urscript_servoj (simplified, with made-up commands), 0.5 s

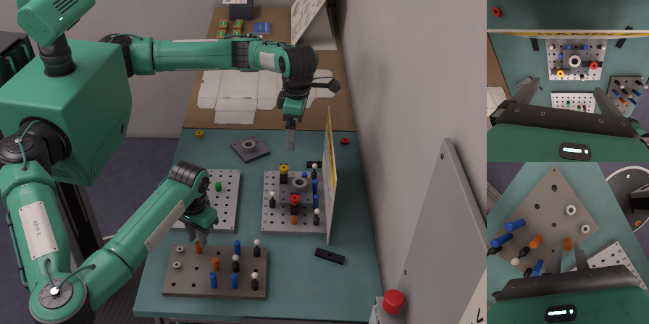R joints 82 52 -83 126 -94 93 4, 457 -203 929, 0 0 -100, -94 34 0, 25. L joints 88 17 -64 78 83 -115 60, 651 68 1098, 0 0 -100, 0 -100 0, 110. Torso joints 597. Camera 790 -939 1886, -20 72 -66, 97 24 -3
right: servoj([1.4254, 0.9026, -1.4557, 2.2024, -1.6489, 1.6234, 0.0668])
right: rq_move(196)
left: servoj([1.5442, 0.2932, -1.1141, 1.3654, 1.4428, -2.0038, 1.0386])
left: rq_move(0)
set_torso([0.597])

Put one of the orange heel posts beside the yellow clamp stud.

right: servoj([1.3890, 0.9010, -1.4765, 2.1990, -1.6966, 1.5965, 0.0653])
